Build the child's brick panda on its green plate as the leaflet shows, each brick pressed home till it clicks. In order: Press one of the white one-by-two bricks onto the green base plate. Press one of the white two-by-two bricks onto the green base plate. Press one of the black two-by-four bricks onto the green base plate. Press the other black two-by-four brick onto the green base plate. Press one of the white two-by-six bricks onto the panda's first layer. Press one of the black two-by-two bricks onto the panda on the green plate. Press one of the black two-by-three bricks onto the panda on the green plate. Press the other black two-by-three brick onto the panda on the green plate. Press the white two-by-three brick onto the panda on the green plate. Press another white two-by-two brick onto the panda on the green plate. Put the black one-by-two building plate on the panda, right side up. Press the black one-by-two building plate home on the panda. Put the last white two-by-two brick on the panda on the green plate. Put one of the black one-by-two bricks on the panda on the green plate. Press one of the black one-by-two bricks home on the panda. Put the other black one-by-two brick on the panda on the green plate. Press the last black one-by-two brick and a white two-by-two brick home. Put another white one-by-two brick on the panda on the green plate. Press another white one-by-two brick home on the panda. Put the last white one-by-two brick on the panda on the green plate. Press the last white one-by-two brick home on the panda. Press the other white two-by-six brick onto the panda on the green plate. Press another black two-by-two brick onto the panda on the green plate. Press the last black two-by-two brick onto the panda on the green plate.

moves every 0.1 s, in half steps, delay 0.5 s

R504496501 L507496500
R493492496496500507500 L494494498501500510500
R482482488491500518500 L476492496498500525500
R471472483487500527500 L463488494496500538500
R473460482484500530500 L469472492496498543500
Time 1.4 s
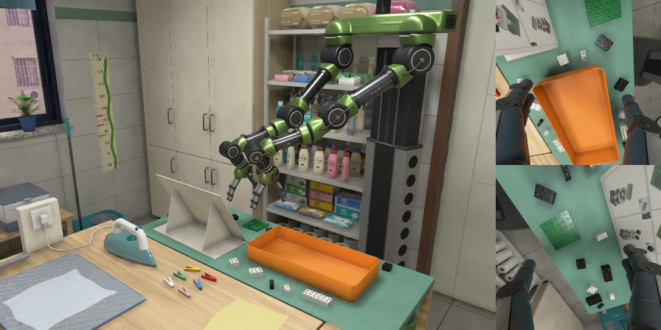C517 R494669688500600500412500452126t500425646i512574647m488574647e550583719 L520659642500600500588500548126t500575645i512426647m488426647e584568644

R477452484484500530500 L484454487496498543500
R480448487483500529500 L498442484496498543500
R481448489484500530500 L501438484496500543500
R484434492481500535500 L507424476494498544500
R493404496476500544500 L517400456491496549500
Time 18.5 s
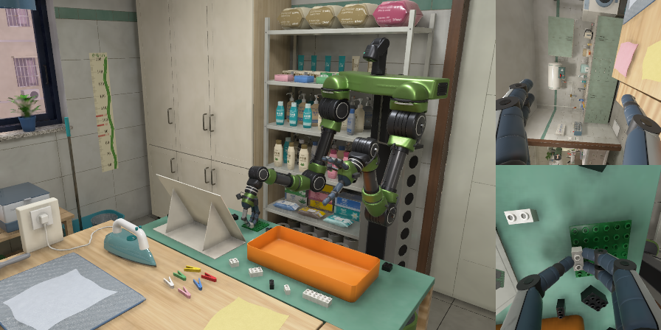C517 R502702683503600504565495576010t500486645i512513646m488513646e583668736 L563608561427500431500600500126t500575645i512426647m488426647e635665629

R501506503
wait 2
R502502501t500507498i500493498m500493498
R503498502t500499500i500499500m500499500
Rt500498500i500501500m500501500
R501498503t500498500i500503500m500503500
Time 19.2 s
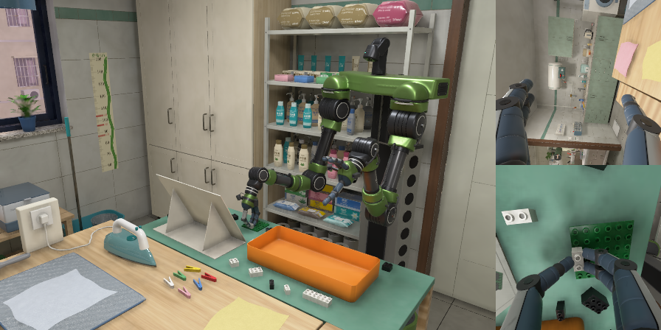C517 R502703683503600504565495576010t500486644i512513646m488513646e584668736 L563608561427500431500600500126t500575645i512426647m488426647e635665629

Rt500497500i500504500m500504500
R502494501t500492500i500509500m500509500
R502474501t500486500i500514500m500514500
R507452497500498500500t500488501
R531434482500488500500i500509500m500509500
R560426463498478499500i500504500m500504500
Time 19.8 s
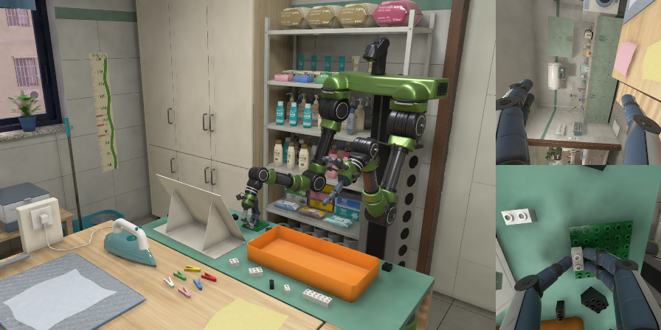C517 R502703683503600504565494576015t500483645i512515646m488515646e584669736 L563608561427500431500600500126t500575645i512426647m488426647e635665629

R591434443498466499500
R612448430496460499500t500499500
R623462424496454499500
R625470420497454498500
R627480419497452498500
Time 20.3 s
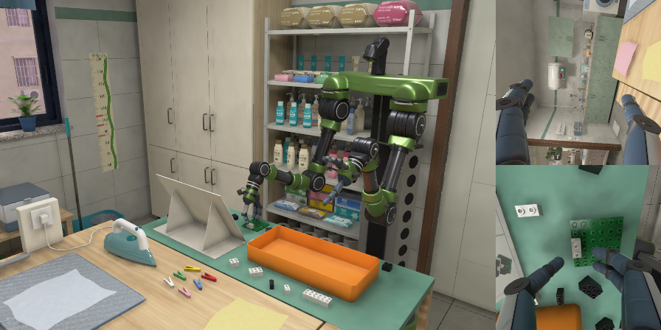C517 R505694681503600504561495579043t500470646i512529647m488529647e583668735 L563608561427500431500600500126t500575645i512426647m488426647e635665629

R627490419498452499500
R628500420497452498500
R628508420497454498500
R627512421496452499500
R627514421496452499500
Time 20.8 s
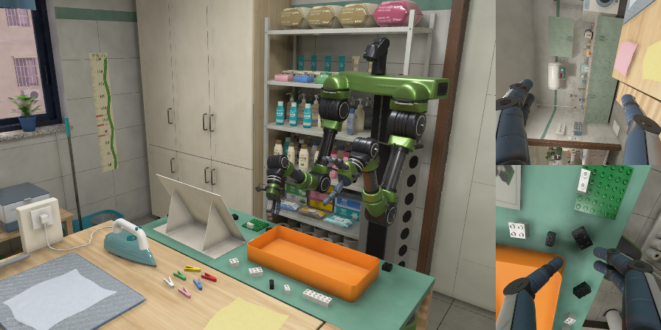C517 R530684665502600503534497594045t500469646i512530647m488530647e589669733 L563608561427500431500600500126t500575645i512426647m488426647e635665629

R627516421496452499500
R627520419497454498500
R622528422497456501500
R613536429497458501500
R585548448498468499500
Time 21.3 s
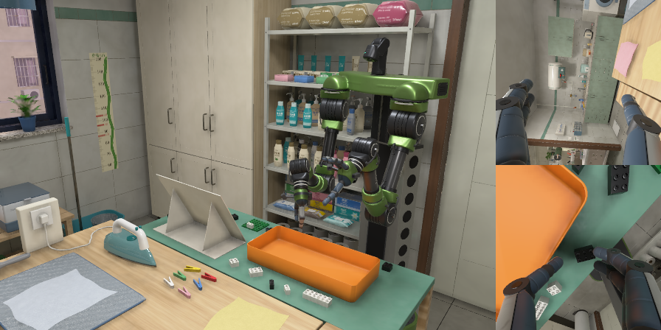C517 R558685647500600502497498600045t500468646i512530647m488530647e595670729 L563608561427500431500600500126t500575645i512426647m488426647e635665629

R552554470498480499500
R522542488
hold
hold
hold
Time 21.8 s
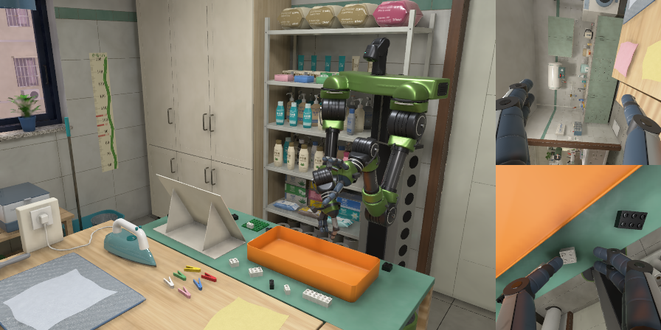C517 R585691630499600501464499593045t500468646i512530647m488530647e600668723 L563608561427500431500600500126t500575645i512426647m488426647e635665629

hold
hold
hold
R499500504
hold
hold
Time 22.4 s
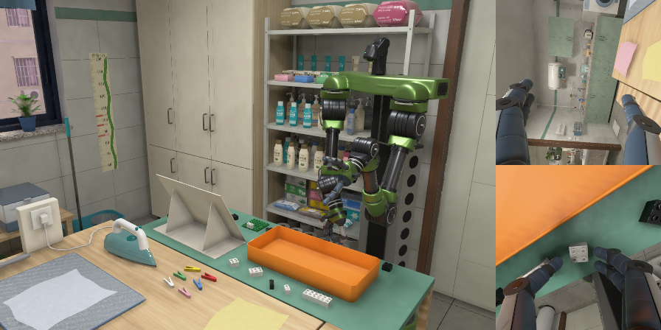C517 R589698627500600500458499591045t500468646i512530647m488530647e601668722 L563608561427500431500600500126t500575645i512426647m488426647e635665629

hold
R499514502498500499500
R496528502498502499500
R498534503
R499528502
R501518503
hold
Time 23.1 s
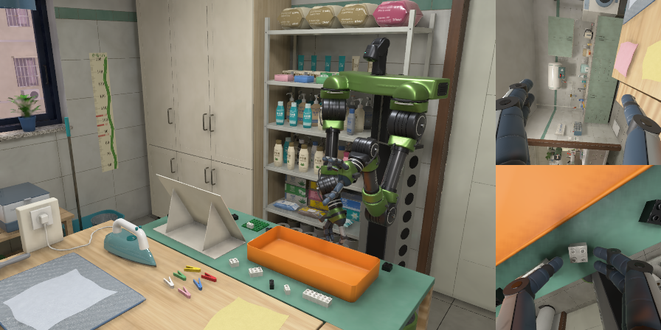C517 R589698627500600500458500591045t500468646i512530647m488530647e601668723 L563608561427500431500600500126t500575645i512426647m488426647e635665629

hold
hold
Rt500504500i500496500m500496500
Rt500512500i500488500m500488500
Rt500512500i500488500m500488500
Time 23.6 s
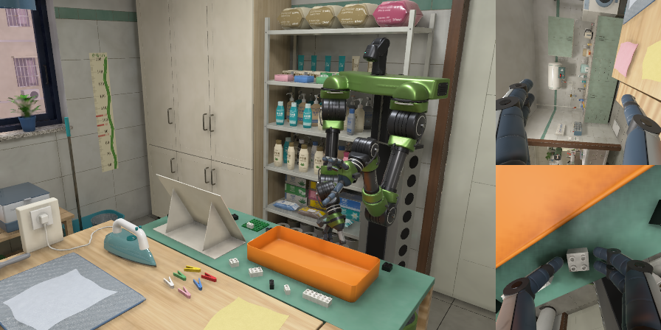C517 R588704627500600500459500591045t500468646i512530647m488530647e602669724 L563608561427500431500600500126t500575645i512426647m488426647e635665629

Rt500503500i500499500m500499500
Rt500509497i500493498m500493498
Rt500522490i500484494m500484494
Rt500532483i500474489m500474489
hold
Ri500473489m500473489
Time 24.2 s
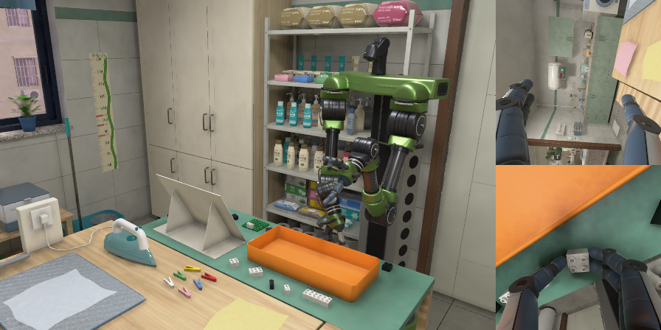C517 R588704627500600500459500591029t500477646i512523647m488522647e602669725 L563608561427500431500600500126t500575645i512426647m488426647e635665629

Rt500528486
hold
hold
R493470507500488500500
R479442517500472500500
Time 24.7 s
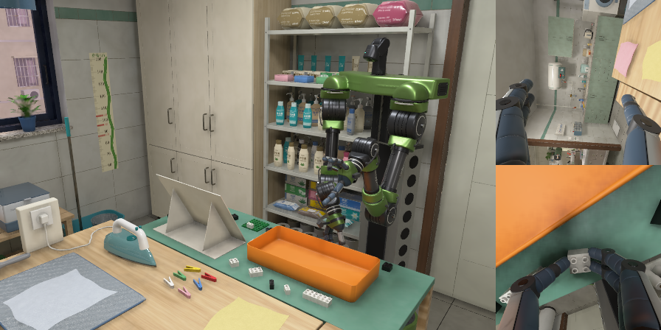C517 R588704627500600500459500591025t500480644i512522646m488522646e602669725 L563608561427500431500600500126t500575645i512426647m488426647e635665629

R451432537498440499500
R429442556493412503500
R421458565473402516500
R428472565450406532500
R435480565438412545500
R436480563439416558500
R432480563449416572500
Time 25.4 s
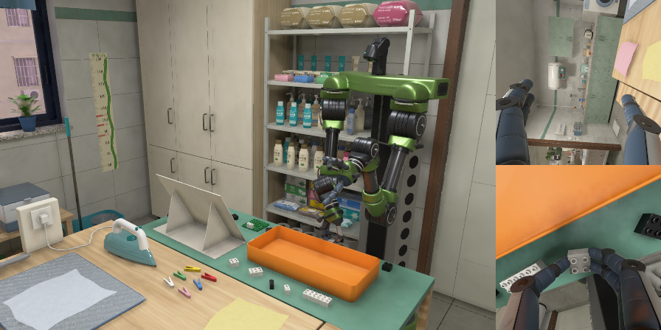C517 R585697630500600500445500583025t500480644i512522646m488522646e600668723 L563608561427500431500600500126t500575645i512426647m488426647e635665629

R429480563464418582500
R427480562482422592500
R425482563497428599500
R421486565515432599500t500527487i500472488m500472488
R420488567531436598500
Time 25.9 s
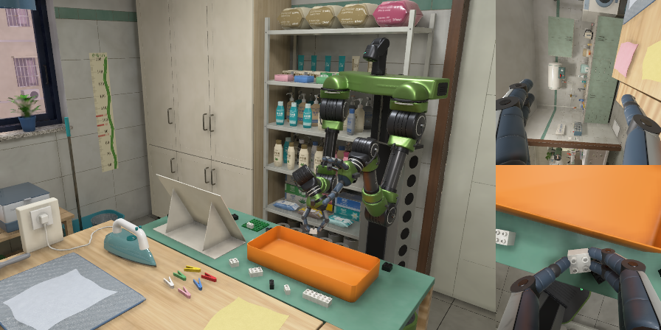C517 R568690643486591462404497527025t500480644i512522646m488522646e600672737 L563608561427500431500600500126t500575645i512426647m488426647e635665629

R415492566549438593500
R415498566563438585500
R415504563575436574500
R415508563582434564500
R413510562586430548500
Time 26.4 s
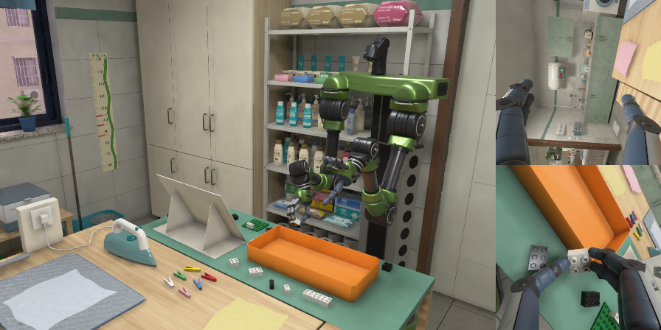C517 R550685656464566434427436475025t500480644i512522646m488522646e607673749 L563608561427500431500600500126t500575645i512426647m488426647e635665629

R414512560589426533500
R413512558590422512500
R416514554587418496500
R418518551579418476500
R427524545568424463500
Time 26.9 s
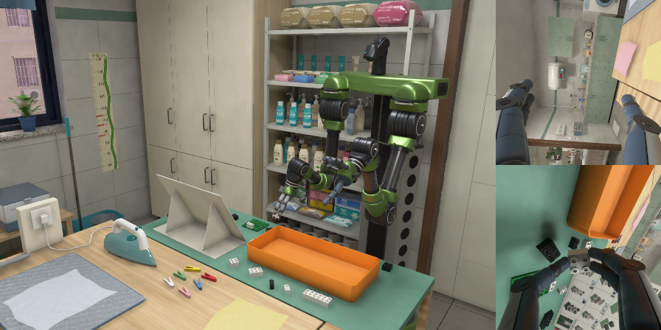C517 R531686670455569443499436423025t500480644i512522646m488522646e606673748 L563608561427500431500600500126t500575645i512426647m488426647e635665629

R446530534549442458500
R467534521534462463500
R485526512518482476500
hold
R501502503501498498500
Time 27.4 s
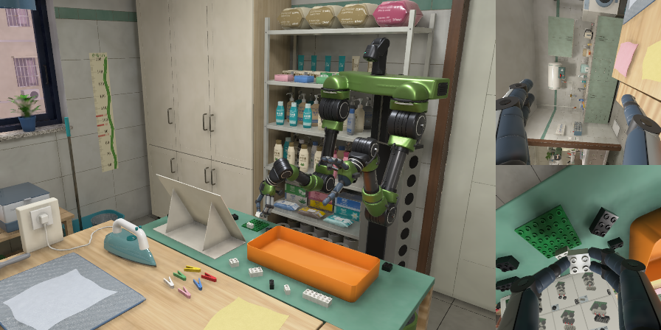C517 R513690683477594474557491418025t500480644i512522646m488522646e594671737 L563608561427500431500600500126t500575645i512426647m488426647e635665629

hold
hold
hold
hold
hold
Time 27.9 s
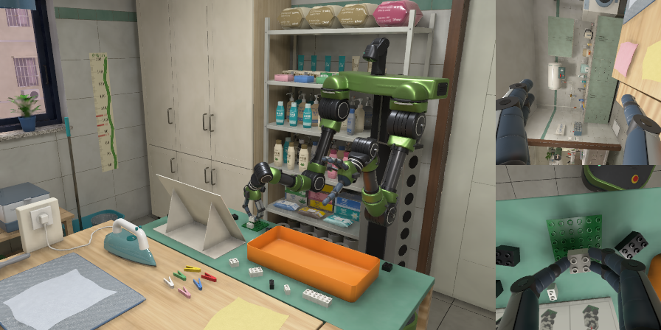C517 R506696689505600496576493436025t500480644i512522646m488522646e581667730 L563608561427500431500600500126t500575645i512426647m488426647e635665629

R503500499t500527488i500472487
hold
hold
hold
hold
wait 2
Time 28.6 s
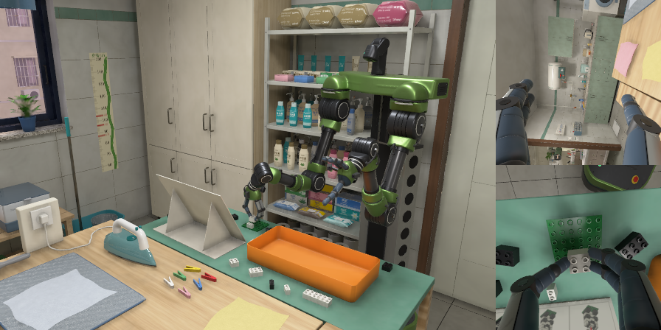C517 R506696688505600496577493436025t500480644i512522646m488522646e581667730 L563608561427500431500600500126t500575645i512426647m488426647e635665629

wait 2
R501498503501500503500
R501502503501502506500
R501514503
R502526501
R502528501
R500520500
R500512500
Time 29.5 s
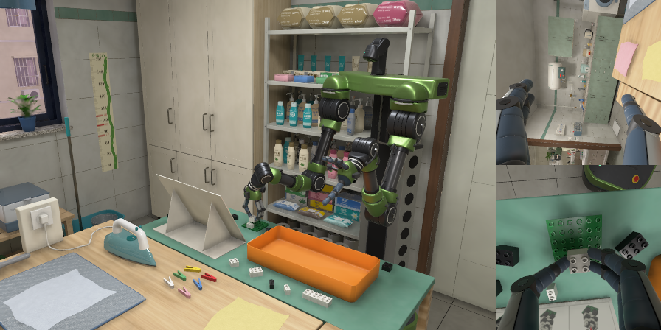C517 R506696688504600496577494436025t500480644i512521646m488522646e582667730 L563608561427500431500600500126t500575645i512426647m488426647e635665629

R502510501
R502512501
R502514501
R502518501
R501524503
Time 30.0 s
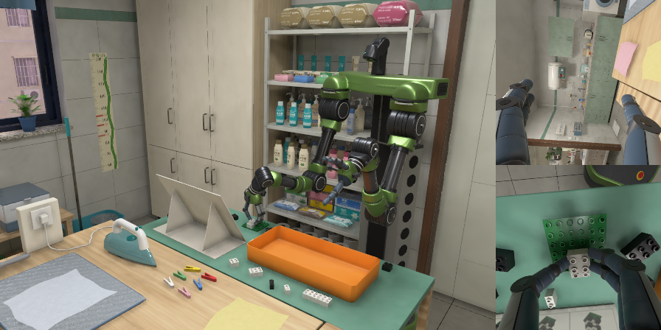C517 R506701688503600496576496435025t500480644i512521646m488522646e583667731 L563608561427500431500600500126t500575645i512426647m488426647e635665629

hold
Rt500530484i500475490m500475490
R501512503
R502508501
R502506501
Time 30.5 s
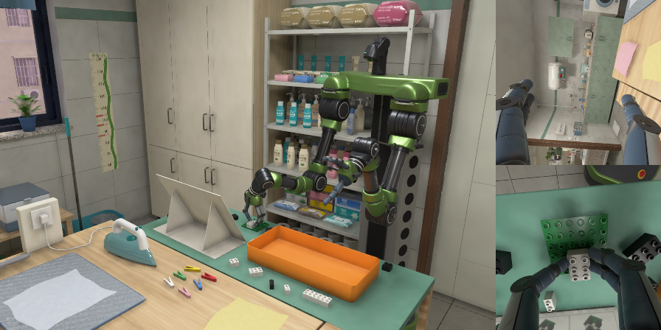C517 R506703688502600496576496435025t500479644i512521646m488521646e583667731 L563608561427500431500600500126t500575645i512426647m488426647e635665629

hold
hold
R502502501t500523490i500480493m500480493
R502498501t500508497i500493498m500493498
Rt500499500i500501500m500501500
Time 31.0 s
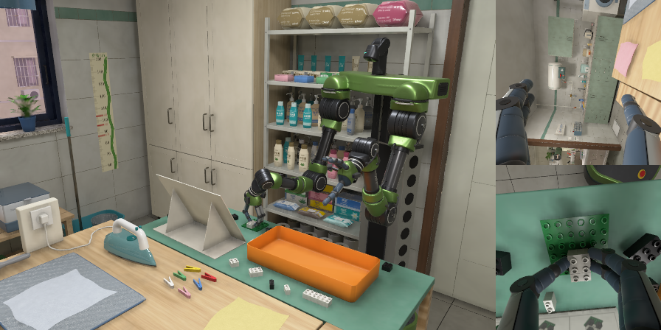C517 R506703688503600496576496435025t500480643i512522646m488522646e583667731 L563608561427500431500600500126t500575645i512426647m488426647e635665629

R502498501t500498500i500502500m500502500
Rt500497500i500503500m500503500
R502494501t500497500i500504500m500504500
R501474503t500486501i500512500m500512500
R494452506t500478501i500520500m500520500
R463440519502504501500t500472501i500526500m500526500
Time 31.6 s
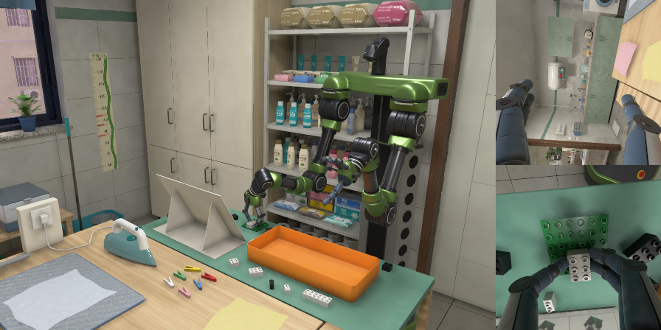C517 R506703688503600496576495435028t500478644i512523646m488523646e583667731 L563608561427500431500600500126t500575645i512426647m488426647e635665629

R426444535502506501500t500474501i500526500m500526500
R391462548502510501500t500482500i500518500
R373482557503512502500
R362492562503512502500
R361498564503512502500
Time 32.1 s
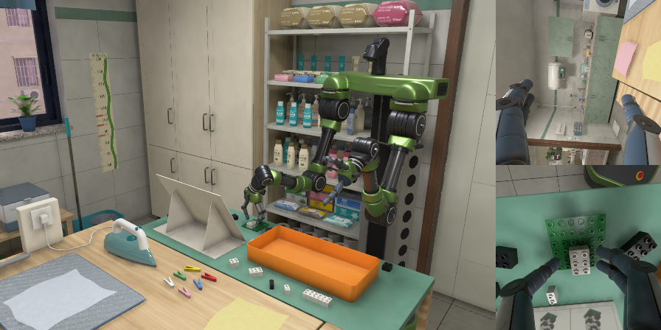C517 R505698689503600496576496435060t500461645i512538646m488538647e583667730 L563608561427500431500600500126t500575645i512426647m488426647e635665629

R364500563502512504500
R372508559502512504500
R402524545502510504500
R438538528
R473534516
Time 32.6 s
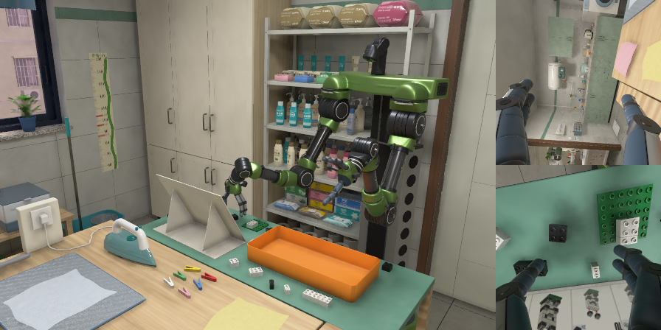C517 R479692699502600498571497429103t500439645i512560647m488559647e566660727 L563608561427500431500600500126t500575645i512426647m488426647e635665629

hold
hold
R503500499
hold
R501502498t500505500i500496500m500496500
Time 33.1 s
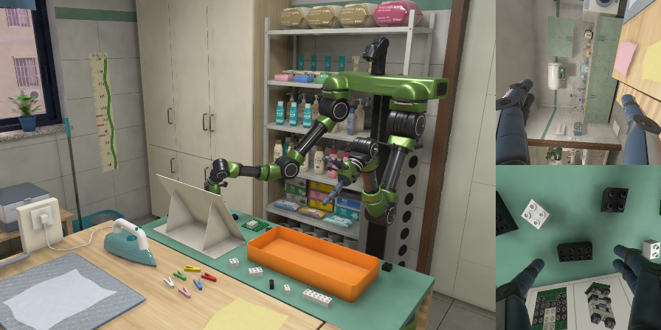C517 R456697710501600500565499424104t500439645i512560647m488560647e548648727 L563608561427500431500600500126t500575645i512426647m488426647e635665629

R502514501502502501500t500513500i500488500m500488500
R502526501t500513500i500488500m500488500
R503532502t500513500i500488500m500488500
R502528501499502502500t500513500i500488500m500488500
Rt500513500i500488500m500488500
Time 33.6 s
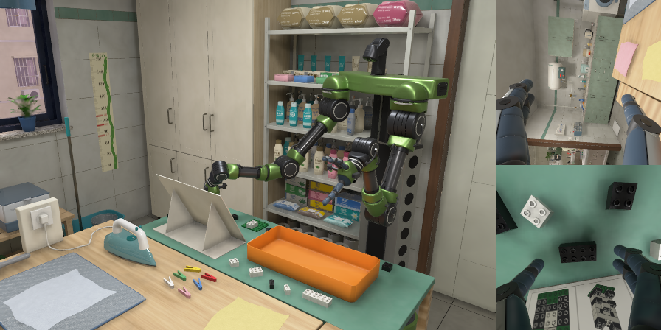C517 R456698710500600500565500424103t500439645i512560647m488560647e548647728 L563608561427500431500600500126t500575645i512426647m488426647e635665629

R502506501t500511500i500488500m500488500
Rt500505500i500495500m500495500
Rt500506499i500496499m500496499
Rt500520496i500486498m500486498
Rt500533490i500476495m500476495
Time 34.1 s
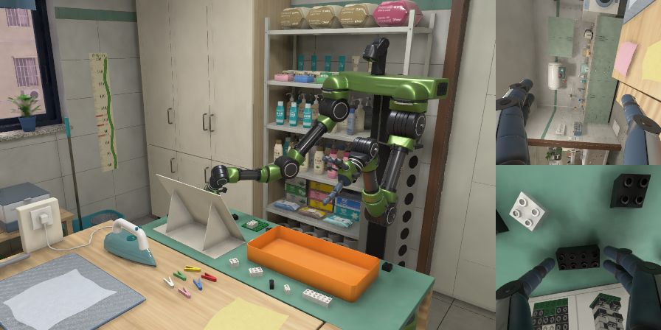C517 R456704710500600500564500424068t500458645i512543647m488543647e548647727 L563608561427500431500600500126t500575645i512426647m488426647e635665629

Rt500535488i500473494m500472494
R503494499500502500500t500535488i500471493m500471493
R508474496500512500500t500534488
R512452489499528502500t500533489
R523448479494556508500
R533460472488582518500
R542476470476592537500
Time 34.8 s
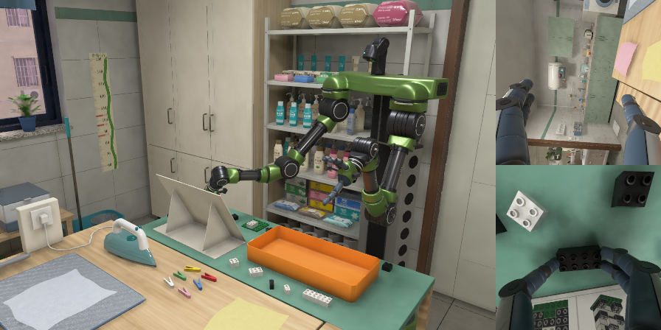C517 R456704710499600500564500423057t500464645i512539646m488539646e548648728 L563608561427500431500600500126t500575645i512426647m488426647e635665629

R543488471464592550500
R545494472453592553500
R545496472443592546500
R546496471435592533500
R546496471428592522500
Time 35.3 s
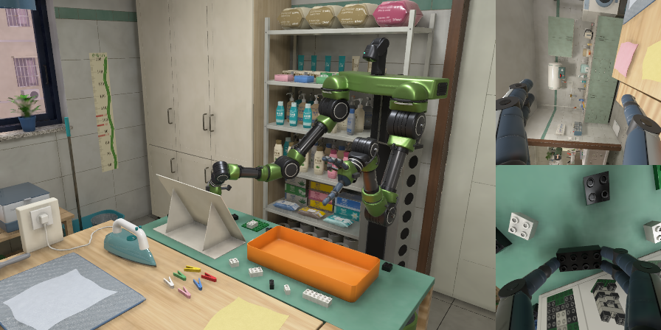C517 R459697706494600497539500408057t500465645i512539646m488539646e549647725 L563608561427500431500600500126t500575645i512426647m488426647e635665629

R548496472423590507500
R549496473421588496500
R549494473420588483500
R551494474422586472500
R550492476425586462500
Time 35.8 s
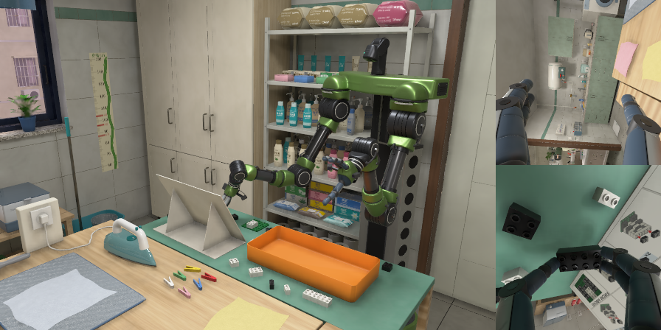C517 R468695699452586482474466410057t500465645i512539646m488539646e566660730 L563608561427500431500600500126t500575645i512426647m488426647e635665629

R550492478429586455500
R549492480439588447500
R548492482448590441500
R547492483460592435500
R548492486472592431500
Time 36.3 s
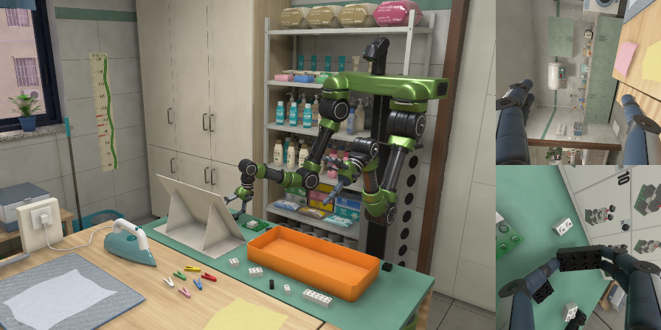C517 R478694692439575474429434478057t500465645i512539646m488539646e575666736 L563608561427500431500600500126t500575645i512426647m488426647e635665629

R547490488487592429500
R545492489500594428500
R545492489507596435500
R547494491509600446500
R555494493506608466500
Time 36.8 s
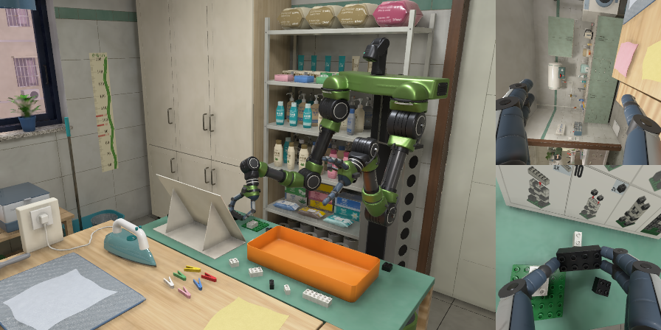C517 R489692688454586477422473557057t500465645i512539646m488539646e578667739 L563608561427500431500600500126t500575645i512426647m488426647e635665629

R561496495502614482500
R563502496499614494500
R558508496497606501500
R544520498497580501500
R529530500499552502500
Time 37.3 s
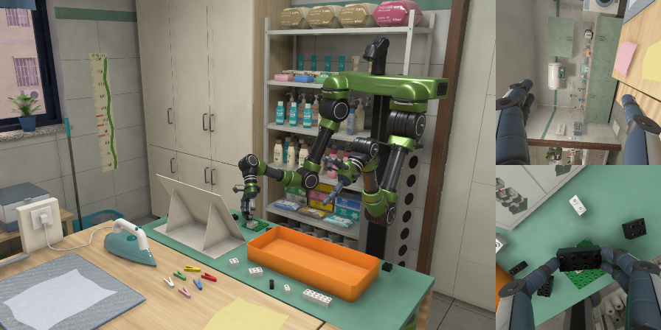C517 R500691686493600497477501597057t500465645i512539646m488539646e575666737 L563608561427500431500600500126t500575645i512426647m488426647e635665629

R514526500500528500500
hold
hold
hold
hold
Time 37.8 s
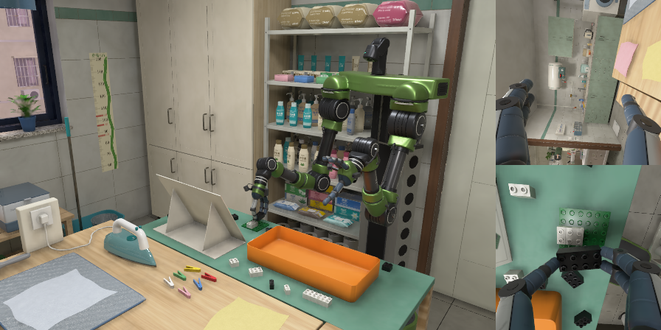C517 R513693685500600499555501583057t500465645i512539646m488539646e591671740 L563608561427500431500600500126t500575645i512426647m488426647e635665629

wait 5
Rt500532490
hold
hold
R500502500503500499500
R500514500
R500528500
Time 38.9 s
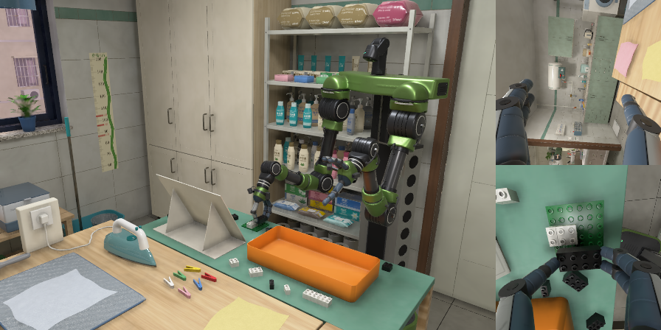C517 R514696685500600500565501576057t500465645i512539646m488539646e594671742 L563608561427500431500600500126t500575645i512426647m488426647e635665629

R501528503
R501520503
R501512503
R501510503
R502512501
R502514501
R502518501
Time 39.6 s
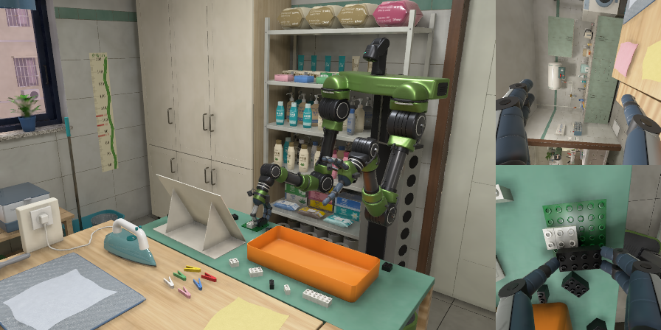C517 R514700685500600501565499576057t500465645i512539646m488539646e595672742 L563608561427500431500600500126t500575645i512426647m488426647e635665629

R502524501
R502530501
R502534501t500532489i500472494m500472494
R502530501
hold
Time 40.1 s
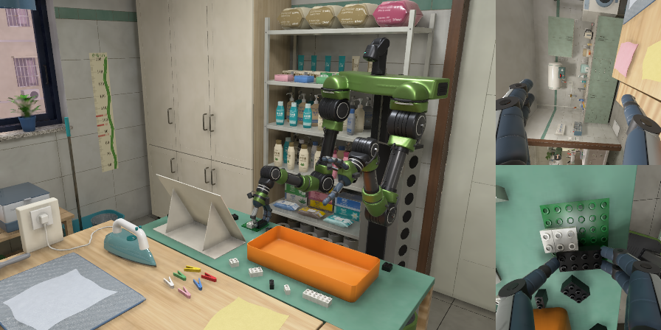C517 R514702685500600501565500576057t500465645i512539646m488539646e595672742 L563608561427500431500600500126t500575645i512426647m488426647e635665629

R502524504
R502516504t500532489i500470494m500470494
R503510502498500499500
R503506502
hold
